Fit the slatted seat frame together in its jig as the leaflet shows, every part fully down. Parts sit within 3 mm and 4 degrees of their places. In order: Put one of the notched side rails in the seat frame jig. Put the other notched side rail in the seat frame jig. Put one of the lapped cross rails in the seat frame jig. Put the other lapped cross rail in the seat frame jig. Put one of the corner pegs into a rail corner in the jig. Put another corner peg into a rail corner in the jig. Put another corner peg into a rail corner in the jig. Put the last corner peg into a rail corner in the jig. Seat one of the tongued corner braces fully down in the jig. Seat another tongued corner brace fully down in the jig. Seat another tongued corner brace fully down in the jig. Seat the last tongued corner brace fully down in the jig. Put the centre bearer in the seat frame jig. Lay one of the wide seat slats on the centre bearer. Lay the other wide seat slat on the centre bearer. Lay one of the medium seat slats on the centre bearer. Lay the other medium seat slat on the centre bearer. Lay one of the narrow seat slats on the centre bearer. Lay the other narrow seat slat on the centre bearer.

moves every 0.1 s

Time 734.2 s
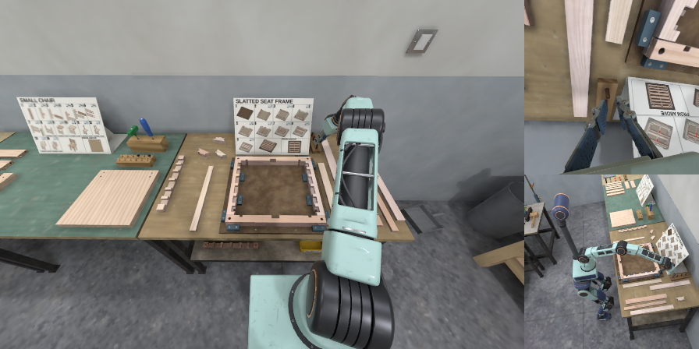C549 R576652445482591538410500457021e557562341 E500549

R503510506501501500500
R502513504
R501510502
R500506501
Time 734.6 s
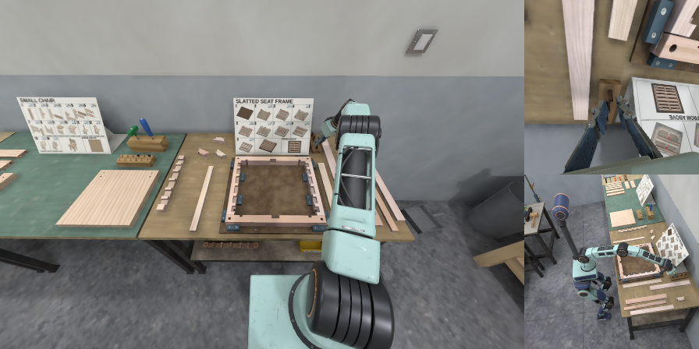C549 R577656447482590539409500458021e558567342 E500549

R500503500
hold
hold
R500500500500500500479
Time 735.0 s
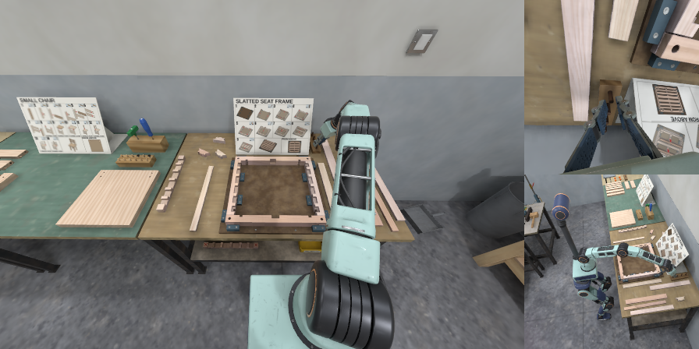C549 R577657447482590539409500458021e559567342 E500549

hold
hold
hold
hold
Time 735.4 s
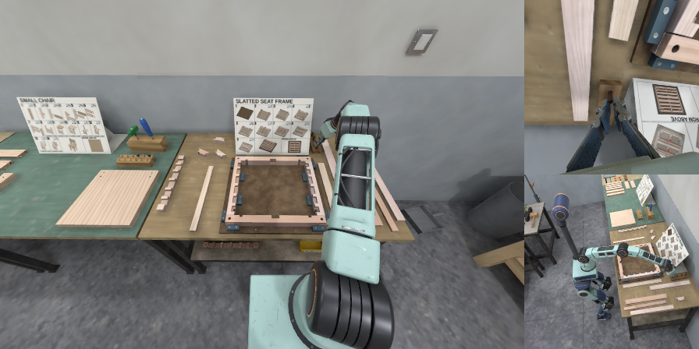C549 R577657447482590539409500458009e559567342 E500549

hold
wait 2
R500489500
R499477499
R495463494e491474494
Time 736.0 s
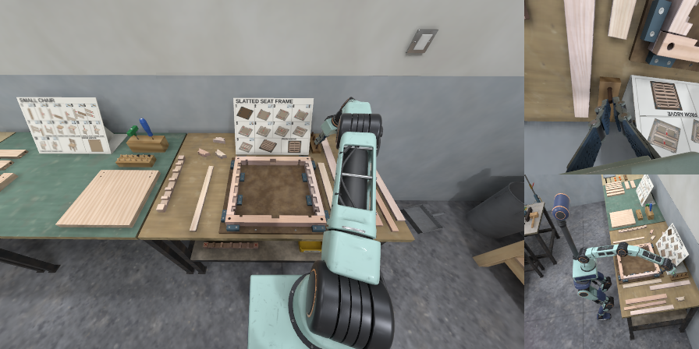C549 R577652447482590539409500458008e558564342 E500549

R488457488e485461490
R473469481
R459487476499500500500
R449499478
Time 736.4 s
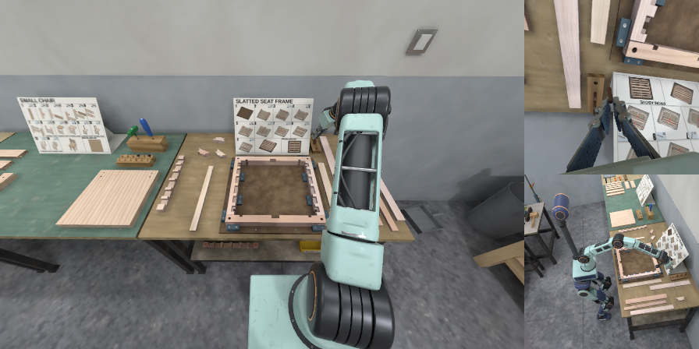C549 R566640440482590540409501458008e549545335 E500549

R446499483
R445500487
R444500488499501500500
R445500489
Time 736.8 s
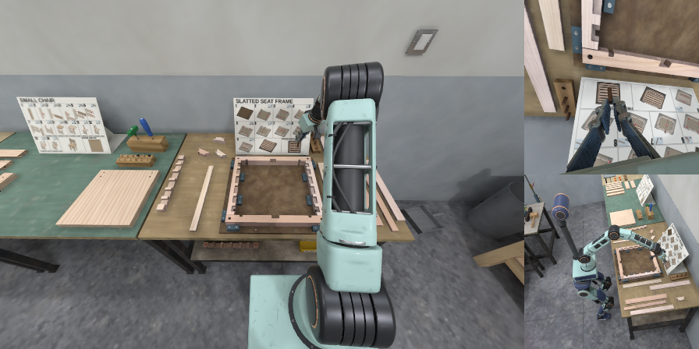C549 R542640433483590539409501459008e537535330 E500549

R444500489e468490491
R445500490e468492491
R444500490e469493491
R445500490499501501500e470495491
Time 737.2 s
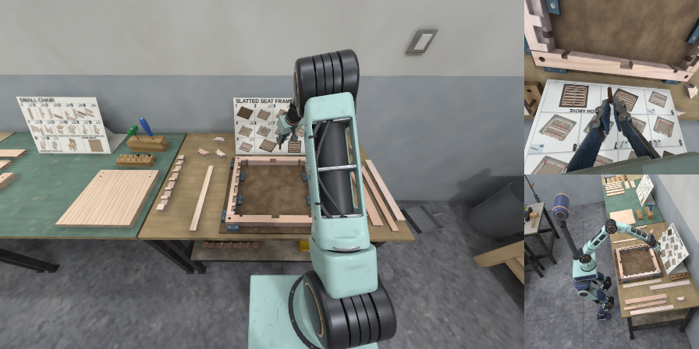C549 R518639428483591539409501459008e523531326 E500549

R444501490
R444500490
R444500490
R445499490500501500500
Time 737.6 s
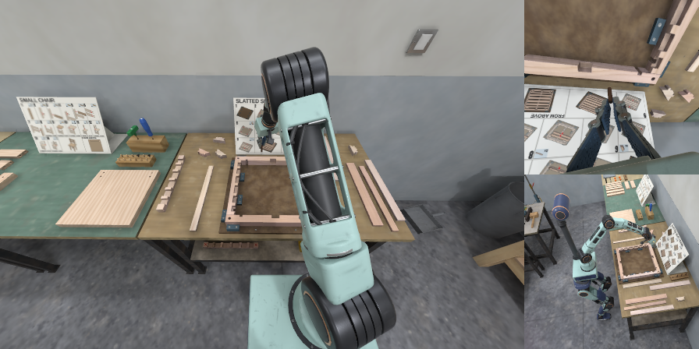C549 R498640423483591538408500460008e510530321 E500549

R444500490
R446501491
R451503491
R467506494
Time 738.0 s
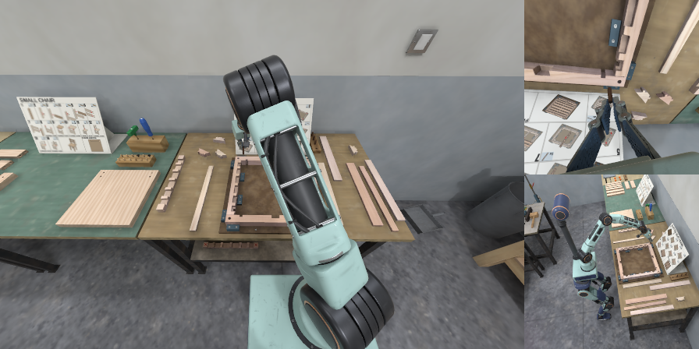C549 R472640418484591538408500461008e498533317 E500549

R481507497
R493505499
hold
hold
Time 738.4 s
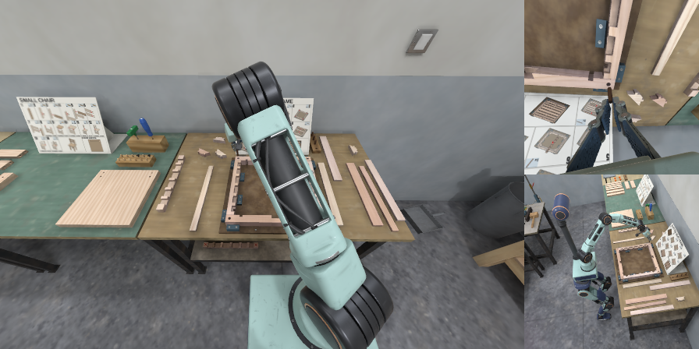C549 R467642418483591538408500461008e495534317 E500549

R500500500
R500501499
R500506498
R501510497
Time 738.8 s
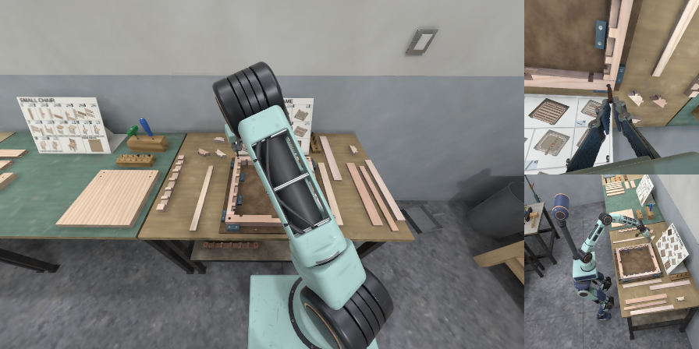C549 R467644417483591538408500461008e495534317 E500549

R501510499500501500500
R500506501
R499504503
R499504503
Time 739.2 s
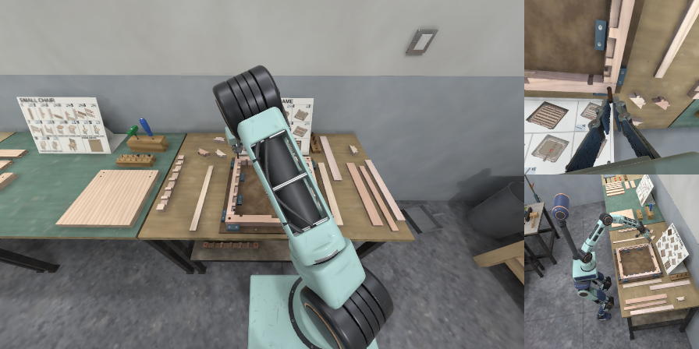C549 R467646418484591539408500461008e494536318 E500549

R500504501
R501504499
R501504499
R500503500
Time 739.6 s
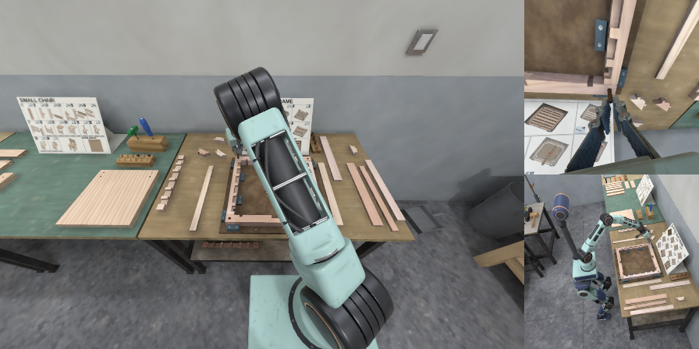C549 R467648417483591538408500461008e494536319 E500549

R500502500
hold
hold
hold
R500504500e496502500
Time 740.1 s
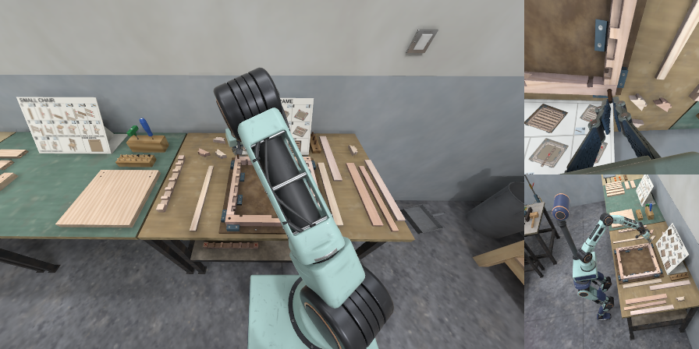C549 R467648417484591539408500461008e494537319 E500549

R500509500
R500513500
R500514500
R500512499
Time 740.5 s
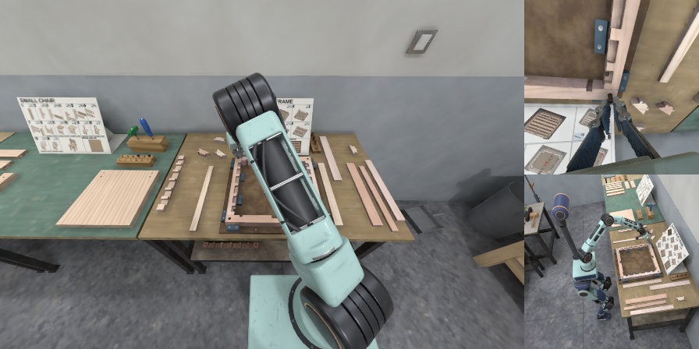C549 R467653417483591538408500461008e493539320 E500549

R500509500
R500505500
R500503500
hold
hold
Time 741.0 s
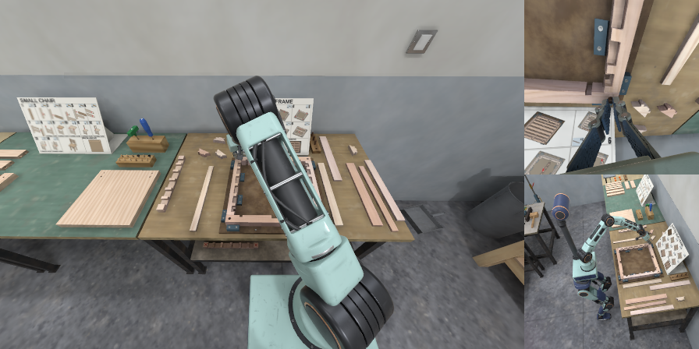C549 R467656418483591539408500461008e493540321 E500549

R500503500500500500510
R500503500500500500509
hold
hold
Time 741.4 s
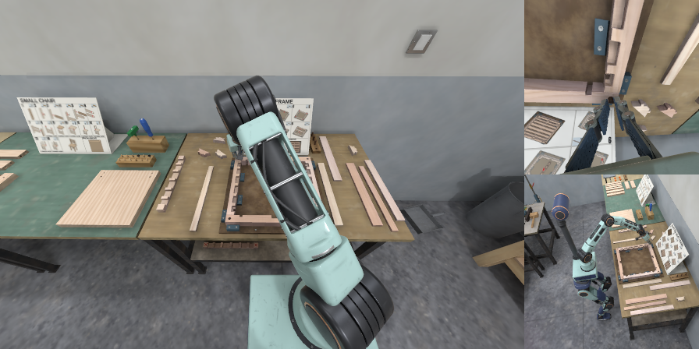C549 R467656418483591539408500461016e493540321 E500549

hold
hold
R501495500
R504487501500499500504
R517478505501498500500
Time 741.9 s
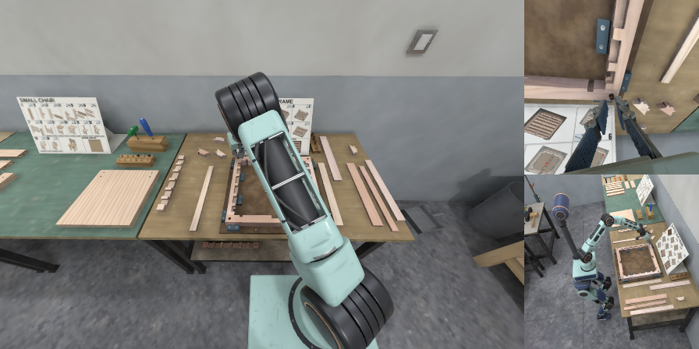C549 R468653417483591539408500461019e494539320 E500549

R532476508501497501500
R542484511502496501500
R547493513502496501500
R547498514502496501500
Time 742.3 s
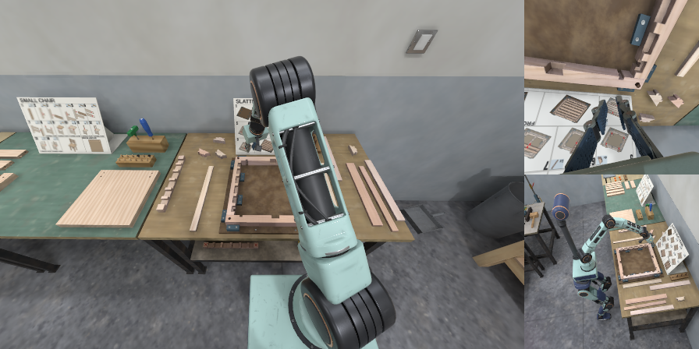C549 R486646423480589540410500456021e508533323 E500549

R548499513502495501500
R548500512502495501500e537502510
R547500512502496501500
R544500512502496501500
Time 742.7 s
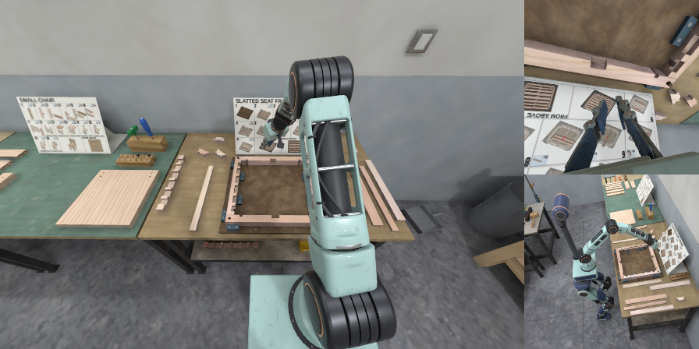C549 R507646429476588542414500450021e524533328 E500549

R540499511502496501500
R528500507
R517500504501499501500
R506500502
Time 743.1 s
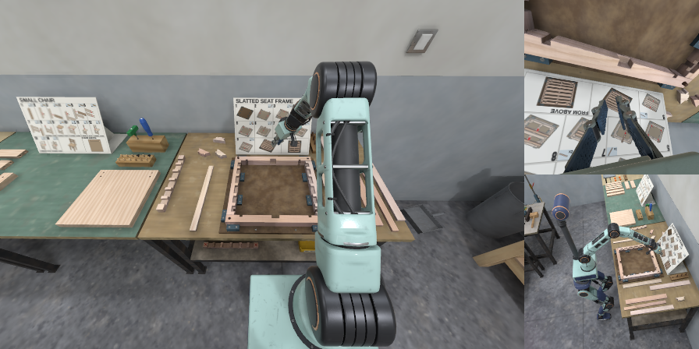C549 R517646431473587542415500447021e534535330 E500549

R503500501500500500500
hold
hold
B500499500
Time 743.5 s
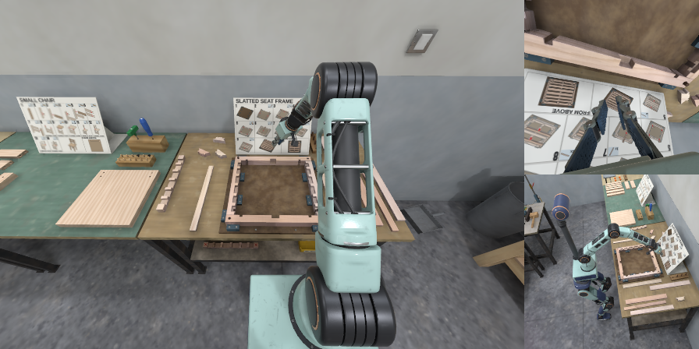C549 R517646432473587542416500447021e534535330 E500549

B500496500
B500491500
B500485500
B499480500
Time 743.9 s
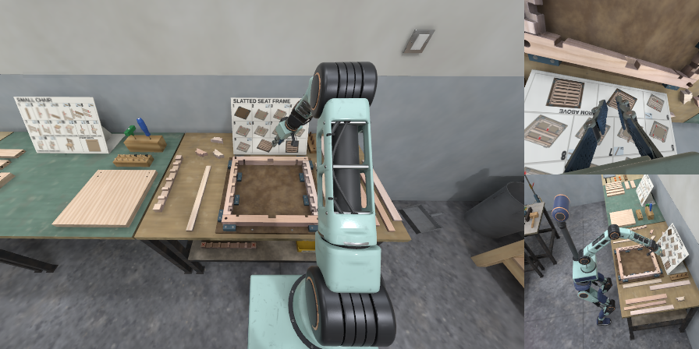C549 R517646432473587542415500447021e533535330 E500549

B499477500
B500473500
B500470500
R501501500 B499467500
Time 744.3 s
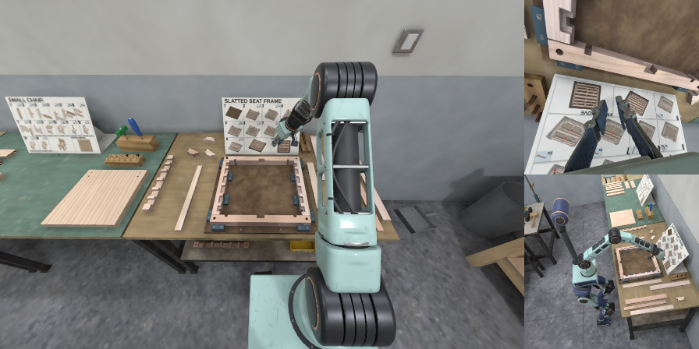C549 R517646432473587542415500447021e532535330 E500549

B499465500
B499464500
B500463499
B500463499
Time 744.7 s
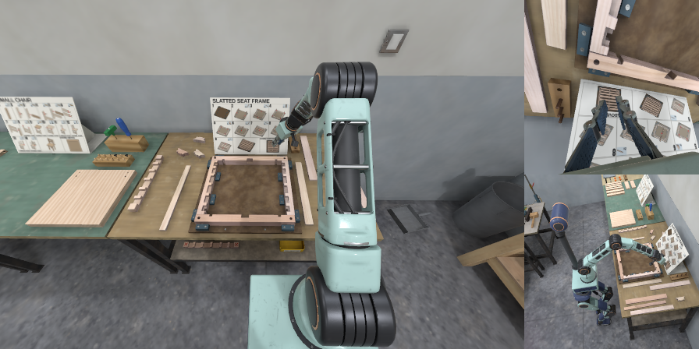C549 R517646432473587542415500447021e532535330 E500549

B499463500
B499465500
B499468500
B500470500
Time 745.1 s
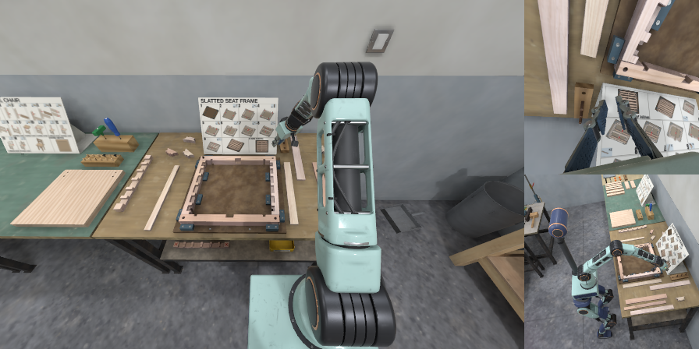C549 R517646432473587542415500447021e533535330 E500549

B500473500
B500477500
B499481500
B499485500
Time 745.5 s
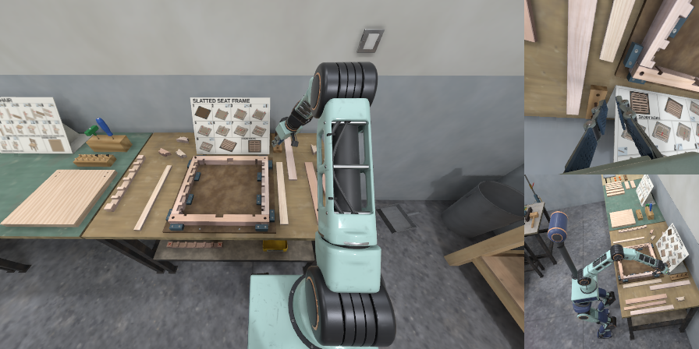C549 R517646432473587542415500447021e534535330 E500549

B500490500
hold
hold
hold
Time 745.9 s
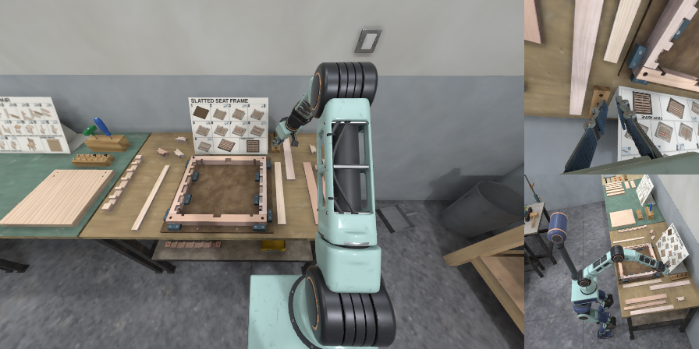C549 R517646432473587542415500447021e535535330 E500549

hold
hold
hold
R500500509
R501500520
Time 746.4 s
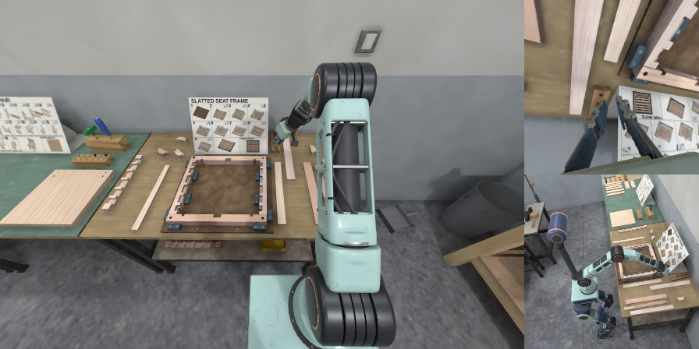C549 R517645433473587542415500447021e534536331 E500549

R501501534
R501501545
R501504546
R500507540501500500500
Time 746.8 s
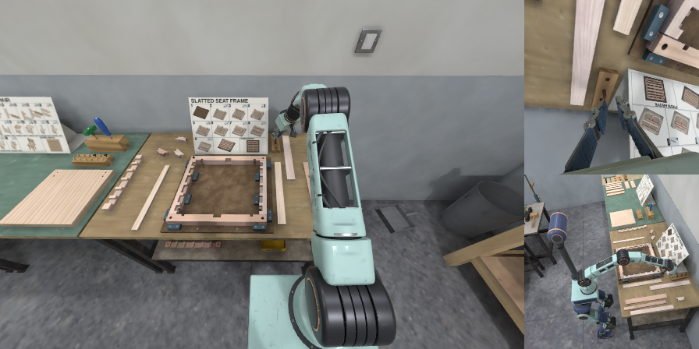C549 R518646450473587541416499446021e532552340 E500549

R500511526
R499512511
R500507503
R500502501
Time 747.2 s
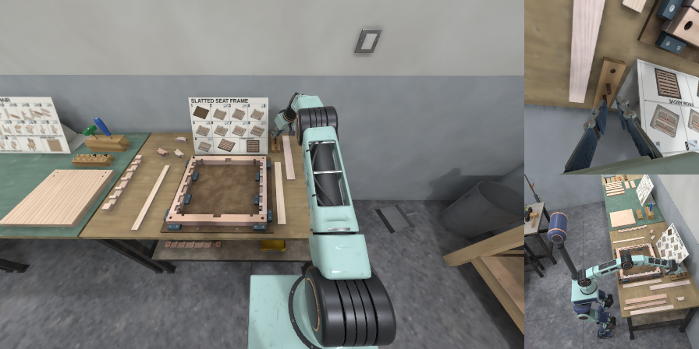C549 R517651457473587542416500446021e532563344 E500549

hold
hold
R500507500
R500514500500499500500
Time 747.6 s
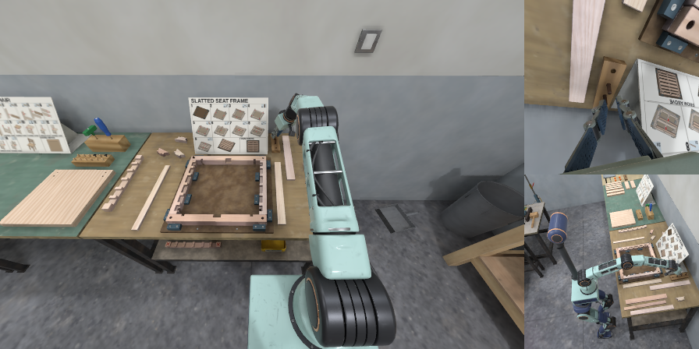C549 R517652457473587542416500446021e533563345 E500549

R500516501
R500511501
R500505500
hold
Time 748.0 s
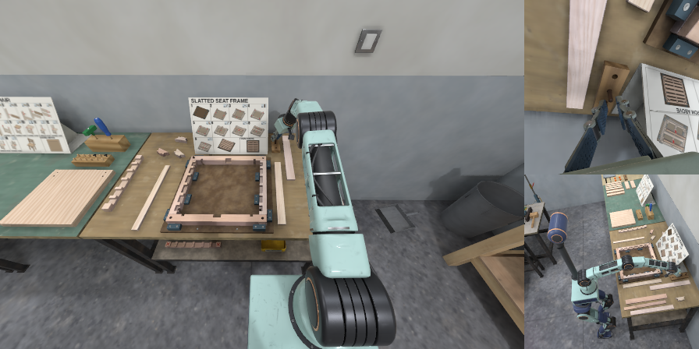C549 R517657457473587542416500446021e533566345 E500549

hold
R500499500500500500478
hold
R500500500
hold
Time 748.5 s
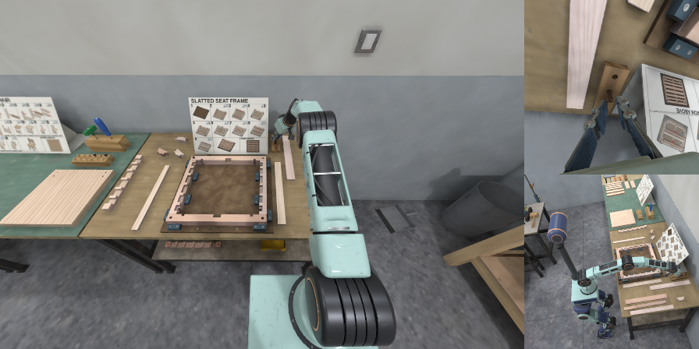C549 R517657457473587542416500446021e533566345 E500549

hold
hold
hold
hold
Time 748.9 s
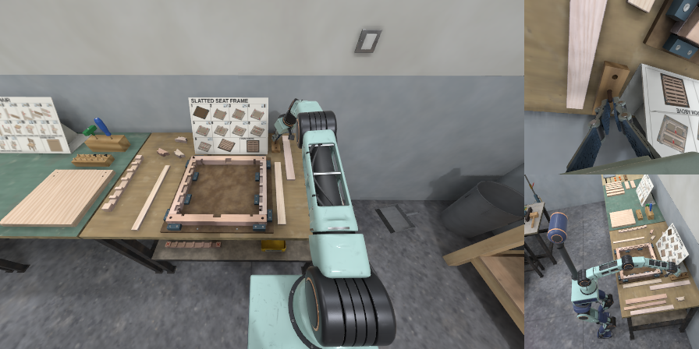C549 R517657457473587542416500446009e533566345 E500549

hold
hold
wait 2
R500492500
R500481499
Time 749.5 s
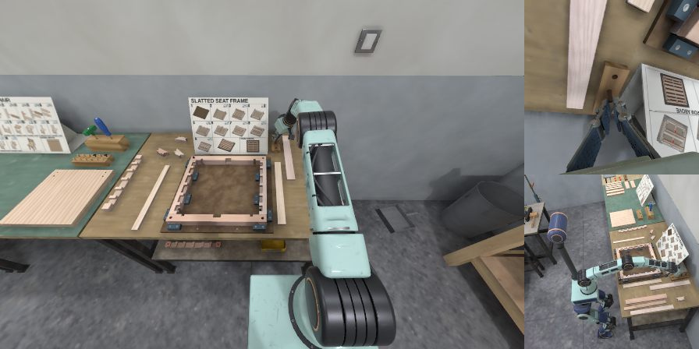C549 R517656457473587542416500446008e533566345 E500549

R500467496
R500460491500501500500
R499467478500503500500
R495480463499504500500
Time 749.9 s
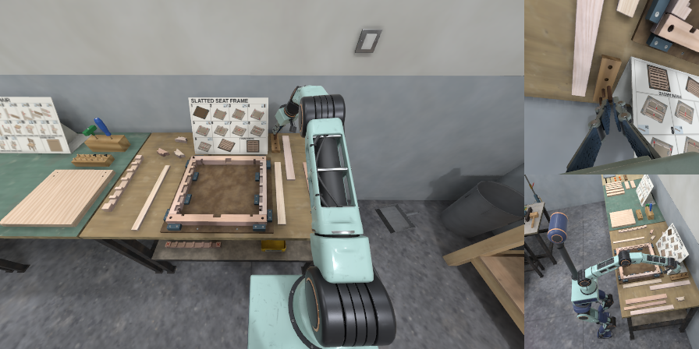C549 R517641453473586543415500447008e532551340 E500549

R487492455499505500500e485451471
R480498454499506499500
R475501456499506499500
R473501459499505500500
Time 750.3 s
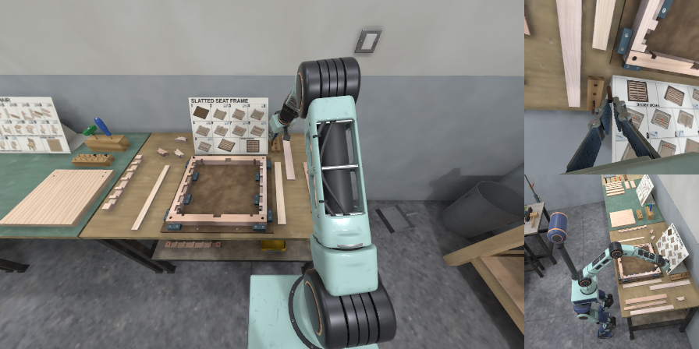C549 R510639433478586546411501455009e526532327 E500549

R473503462499505500500
R476505467499504500500
R484507478499503500500
R492508489
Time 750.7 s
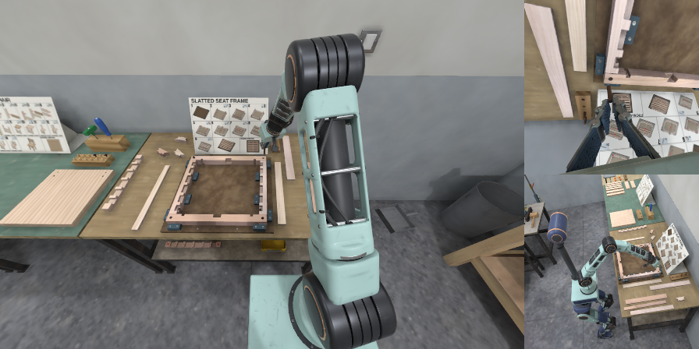C549 R501641419481586547408500461009e520525319 E500549

R497506496
hold
hold
hold
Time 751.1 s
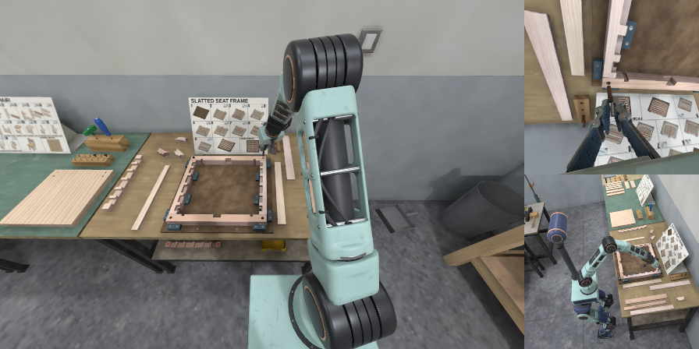C549 R500642418480587546408500461008e520525319 E500549

R500505498
R500508497
R500508499
R500505502
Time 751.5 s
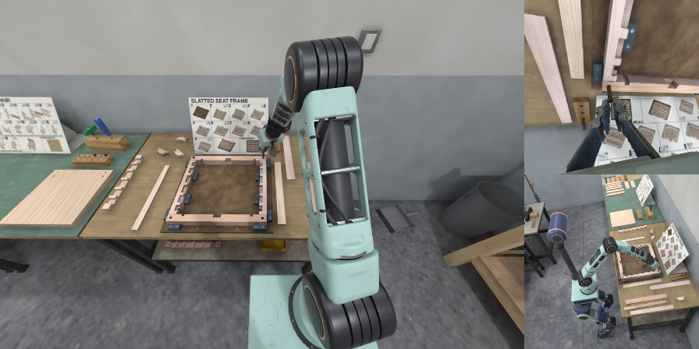C549 R500645417481587546408500461008e521526320 E500549

R499504503
R499504503
R499504501
R500504499
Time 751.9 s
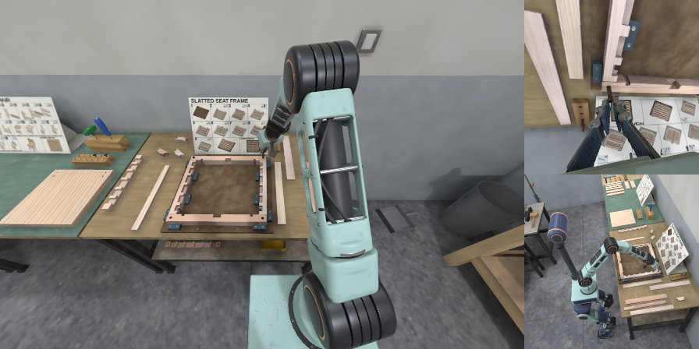C549 R500647418480587546408500461008e521527321 E500549

R500504499
R500504499
hold
hold
hold
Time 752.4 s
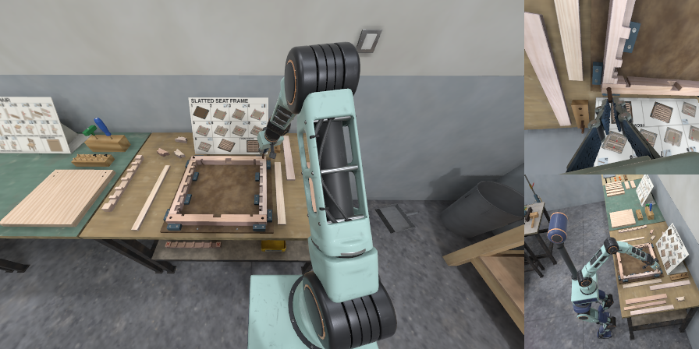C549 R499648418480587546408500461009e521528322 E500549

R501504500
R501509500
R500513500
R500513500
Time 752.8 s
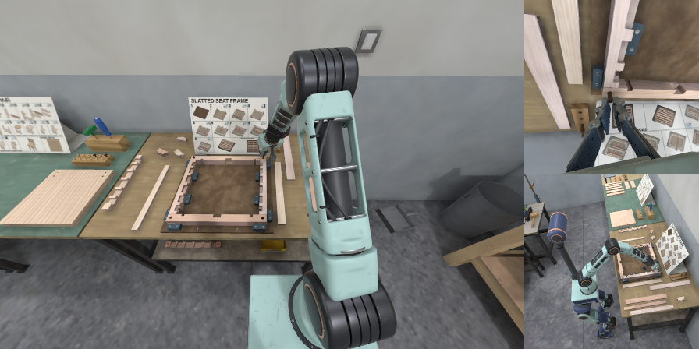C549 R500651418481587546408500461009e522529324 E500549

R499511500
R500509500
R500506500
R500503500
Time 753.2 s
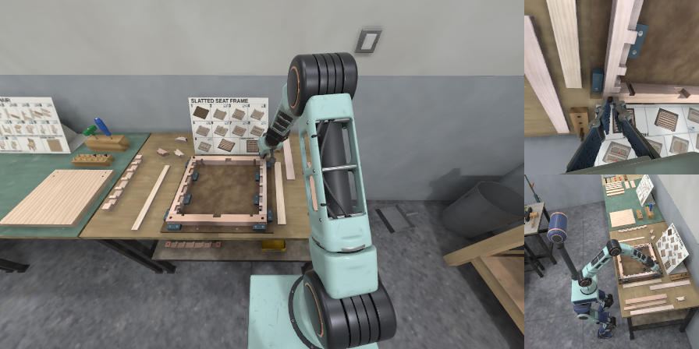C549 R500655418480587546408500461009e523531326 E500549

hold
R500502500
hold
hold
R500502500500500500510
R500502500500500500509
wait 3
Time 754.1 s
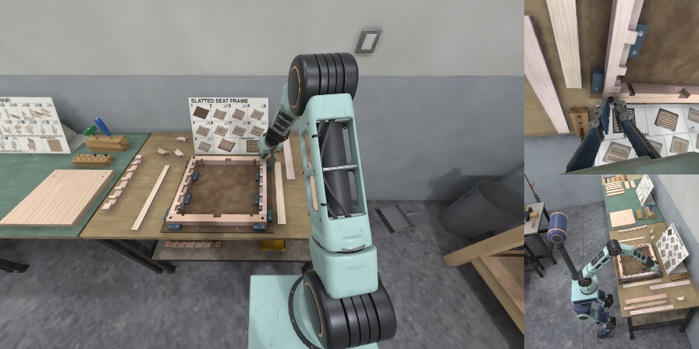C549 R500655418480586546408500461015e523531326 E500549

hold
hold
hold
R501494502
R504486506500500500504
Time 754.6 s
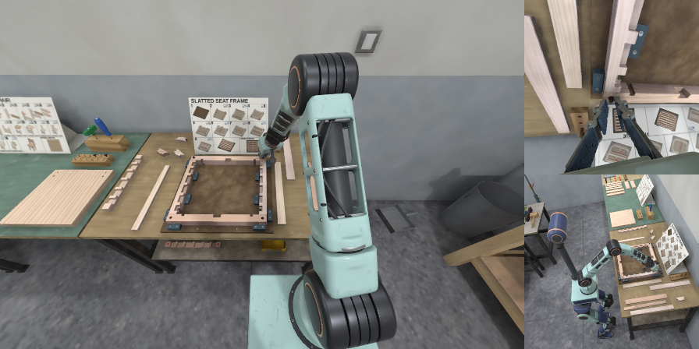C549 R500654418480587546408500461018e523531325 E500549

R515481518
R526484529500499500500
R534491537500498500500
R534496540501498501500
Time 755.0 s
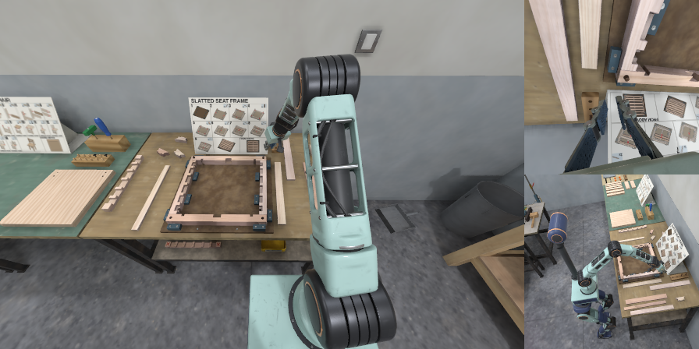C549 R509648429480587546409500459022e526534328 E500549

R532499541501498501500e516527521
R528500544502497501500e514533523
R517500547503495501500
R509501548504494501500
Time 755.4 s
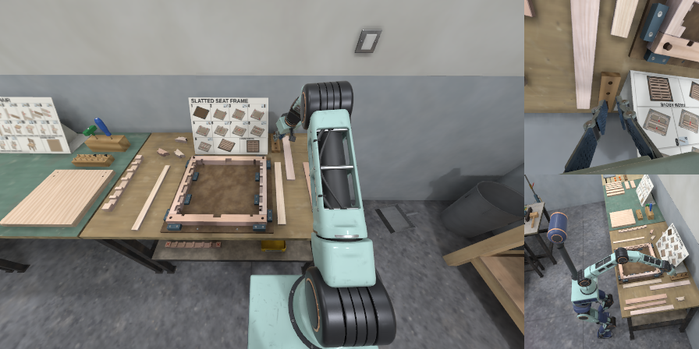C549 R520648449476586546411499455022e532548338 E500549

R497502546505494502500
R489504542505494502500
R489506528504495501500
R494508514
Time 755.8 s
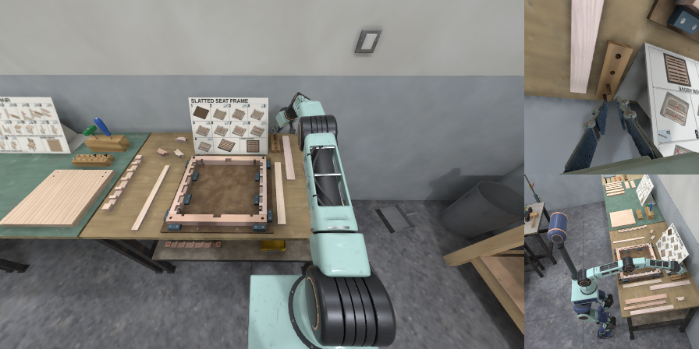C549 R518650465470583547415500447022e535571346 E500549

R498505506502499501500
R499502503
hold
hold
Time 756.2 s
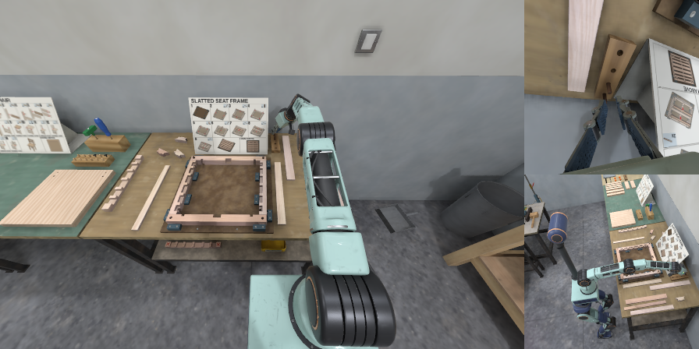C549 R517651467469582548416500446022e535575347 E500549

R499507500
R499513500501501500500
R500514500
R500509500
